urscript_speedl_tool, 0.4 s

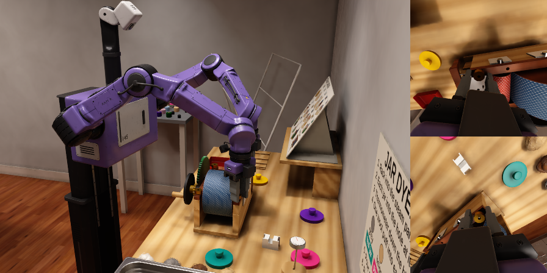R 107 548 1040, 1 100 0, -74 1 -68, 32. L 155 548 1262, 0 100 0, -58 0 -81, 34. Base. Camera 695, 0 32 95, 100 0 0

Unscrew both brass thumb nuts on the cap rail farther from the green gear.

speedl(in_tool([0.001, 0.001, 0.002, 0.00, 0.00, -0.06]), a=5) # right
rq_move(255) # right
speedl(in_tool([0.001, 0.000, 0.002, 0.00, 0.00, -0.09]), a=5) # left
rq_move(255) # left
set_base([0.000, 0.000, 0.000])
